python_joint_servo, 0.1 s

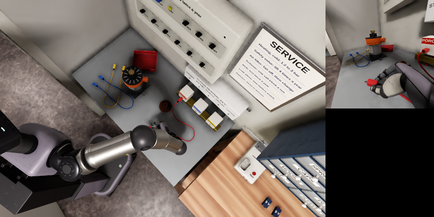R joints 114 35 -27 87 -117 83 83, 378 -287 51, -35 73 -58, 90 43 0, 3, tips 13 27 105, 14 49 106, 5 37 54, -8 35 48. Torso joints 846. Base. Camera 232 -443 1154, 23 14 -96, 53 -85 1
arm.servo_j([1.987, 0.603, -0.474, 1.511, -2.036, 1.455, 1.448])
arm.gripper.move(0.003)
arm.move_thumb(0.013, 0.027, 0.105)
arm.move_index(0.014, 0.049, 0.106)
arm.move_middle(0.005, 0.037, 0.054)
arm.move_ring(-0.008, 0.035, 0.048)
torso.move(0.846)
base.move(0.000, 0.000, 0.000)

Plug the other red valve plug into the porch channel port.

arm.servo_j([2.102, 0.632, -0.533, 1.677, -1.913, 1.343, 1.407])
arm.gripper.move(0.000)
arm.move_thumb(0.014, 0.037, 0.102)
arm.move_index(0.015, 0.039, 0.103)
arm.move_ring(-0.008, 0.036, 0.048)
